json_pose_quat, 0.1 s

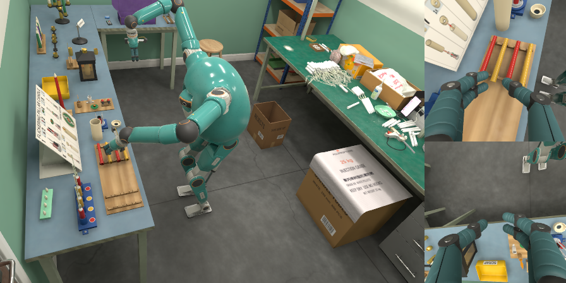R 359 -429 285, -8 -12 -99, 6 99 -12, 26, tips 0 -22 145, 12 21 146, -12 21 146. L 565 188 122, 26 -50 -83, -94 -31 -11, 23, tips 0 21 146, 12 -20 147, -12 -20 147. Base. Camera 605 1335 1260, -33 -66 -67, -94 32 14
{"right": {"position": [0.359, -0.429, 0.285], "rotation": [0.039, -0.032, -0.997, 0.061], "gripper": 0.026, "thumb": [0.000, -0.022, 0.145], "index": [0.012, 0.021, 0.146], "middle": [-0.012, 0.021, 0.146]}, "left": {"position": [0.565, 0.188, 0.122], "rotation": [0.127, 0.765, -0.573, 0.267], "gripper": 0.023, "thumb": [0.000, 0.021, 0.146], "index": [0.012, -0.020, 0.147], "middle": [-0.012, -0.020, 0.147]}, "base": [0.000, 0.000, 0.000]}

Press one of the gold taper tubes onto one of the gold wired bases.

{"left": {"position": [0.549, 0.170, 0.118], "rotation": [0.081, 0.762, -0.610, 0.202]}}
